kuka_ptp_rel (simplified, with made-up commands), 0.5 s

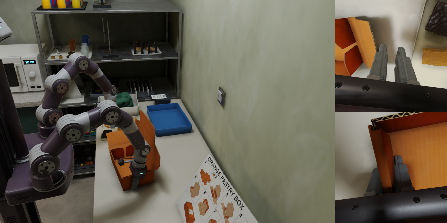R joints -11 47 18 90 1 39 4, 418 -118 820, -25 -3 -97, -9 100 -1, 16. L joints 29 26 20 103 21 43 -60, 385 305 927, -3 -29 -96, 26 92 -29, 18. Torso joints 701. Base. Camera 246 -1126 1803, 29 83 -48, 95 -32 2

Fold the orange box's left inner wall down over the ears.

L: PTP_REL {A1 1.05, A2 7.43, A3 5.18, A4 -2.20, A5 12.20, A6 -8.53, A7 4.60}
